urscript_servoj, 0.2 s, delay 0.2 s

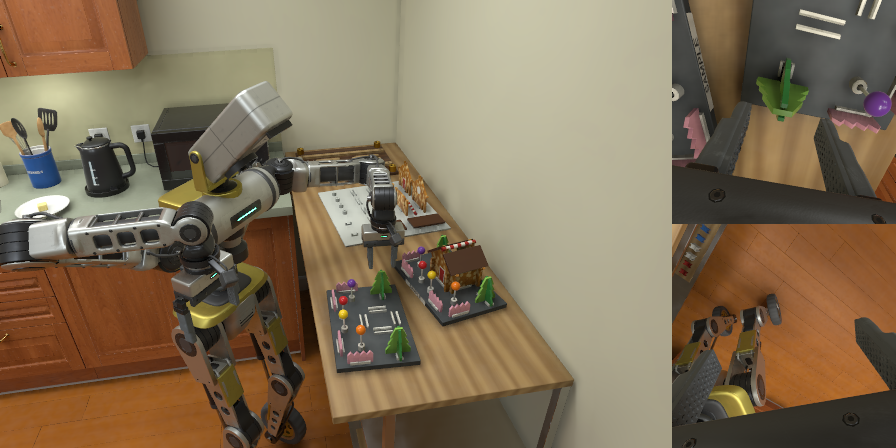R joints 8 121 17 123 -50 93 -144, 288 -318 302, 0 0 -100, 0 -100 0, 110. L joints 78 52 -72 115 -93 101 6, 396 212 130, -2 1 -100, -82 -58 1, 53. Torso joints 471. Base. Camera 860 -794 914, -45 74 -51, 86 50 -3
servoj([0.1474, 2.1132, 0.2885, 2.1382, -0.8807, 1.6184, -2.5168]) # right
rq_move(0) # right
servoj([1.3583, 0.9156, -1.2641, 1.9993, -1.6252, 1.7688, 0.1018]) # left
rq_move(132) # left
set_torso([0.471])
set_base([0.000, 0.000, 0.0000])

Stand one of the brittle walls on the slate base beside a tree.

servoj([0.1549, 2.1087, 0.2845, 2.1408, -0.8821, 1.6222, -2.5162]) # right
servoj([1.3587, 0.9120, -1.2645, 2.0014, -1.6255, 1.7694, 0.1072]) # left
set_base([-0.002, 0.000, -0.1117])
